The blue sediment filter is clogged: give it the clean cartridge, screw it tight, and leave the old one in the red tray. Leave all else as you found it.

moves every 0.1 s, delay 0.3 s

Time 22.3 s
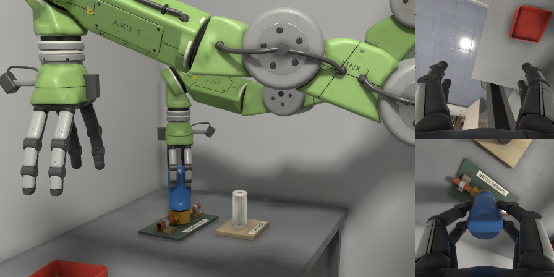C510 R482584589500600499524499403039t519472646i518528646m482527646r482472646e545525545 L451543436500600500518500598126t518574647i518426647m482426647r482574647e524501420

R502498499500440500500
R502498499500440500500
R502498499500441500500
R502498499500441500500
R502498499500441500500
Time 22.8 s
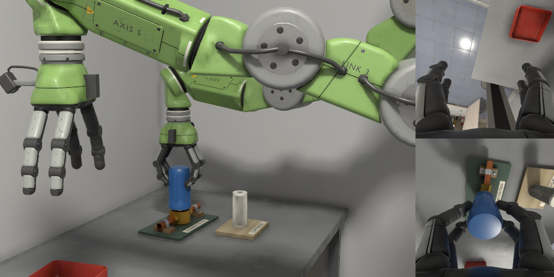C510 R482584589501600500598499480039t519472646i518527646m482527646r482472646e545522544 L451543436500600500518500598126t518574647i518426647m482426647r482574647e524501420

R502498499500441500500
R502498498500441500500
R502498498500440500500
R502498499500445500500
R502498499500466500500
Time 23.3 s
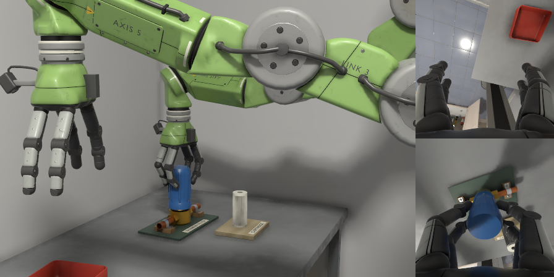C510 R482584589500600501561499579039t519472646i518527646m482527646r482472646e545519544 L451543436500600500518500598126t518574647i518426647m482426647r482574647e524501420

R502498498500488500500
hold
hold
Rt500509498i501486497m501487497r501513497
Rt500503499i500495499m500495499r500505499
